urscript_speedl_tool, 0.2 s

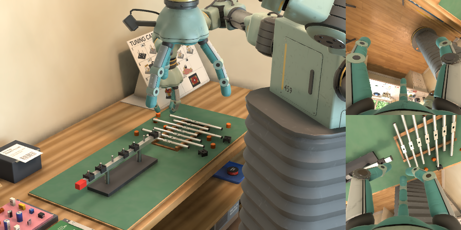R -4 738 1745, 5 100 8, 99 -6 11, 27, tips 0 -38 146, 12 7 147, -12 7 147. L 17 371 975, 0 100 0, -38 0 92, 142, tips 0 82 147, 71 -41 147, -71 -41 147. Base. Camera 906, 0 40 92, 100 -1 0

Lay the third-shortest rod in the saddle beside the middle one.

speedl(in_tool([0.031, 0.044, 0.071, -0.07, 0.06, -0.72]), a=5) # right
rq_move(205) # right
set_thumb([0.000, 0.000, 0.000]) # right
set_index([0.000, 0.000, 0.000]) # right
set_middle([0.000, 0.000, 0.000]) # right
speedl(in_tool([0.000, 0.000, 0.000, 0.00, 0.00, 0.00]), a=5) # left
rq_move(0) # left
set_thumb([0.000, 0.000, 0.000]) # left
set_index([0.000, 0.000, 0.000]) # left
set_middle([0.000, 0.000, 0.000]) # left
set_base([0.000, 0.000, 0.00])
